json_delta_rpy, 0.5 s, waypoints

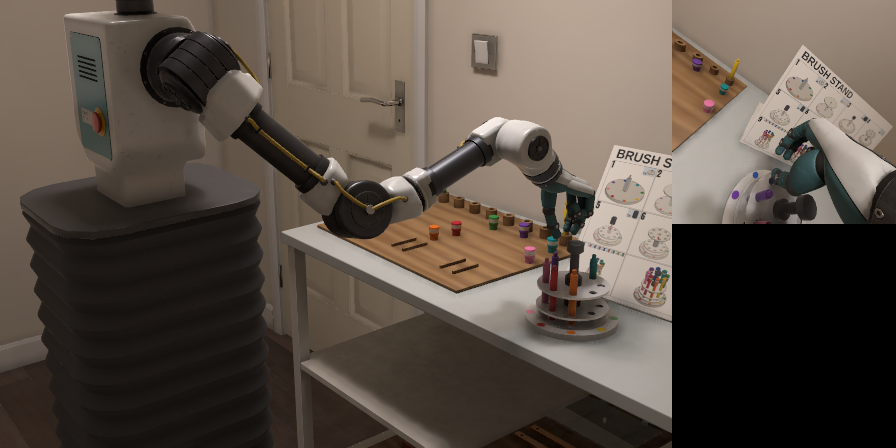R 632 -385 156, 10 0 -100, 99 -7 10, 19, tips 15 30 124, 24 64 126, 6 64 125, -10 40 65, -22 39 59. Base. Camera -578 -1383 691, 54 78 -32, 81 -58 -3

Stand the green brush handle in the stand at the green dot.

{"arm": {"position": {"x": -0.1, "y": 0.3, "z": 0.2}, "thumb": {"thumb_x": 0.0, "thumb_y": 0.1, "thumb_z": 0.0}, "index": {"index_x": -0.3, "index_y": 0.7, "index_z": -0.8}, "middle": {"middle_x": 0.0, "middle_y": 0.1, "middle_z": 0.0}, "ring": {"ring_x": 0.0, "ring_y": 0.1, "ring_z": -0.4}, "little": {"little_x": 0.8, "little_y": 0.1, "little_z": -0.8}}, "base": {"forward": 1.6, "left": 1.4, "turn_left": 0.4}}
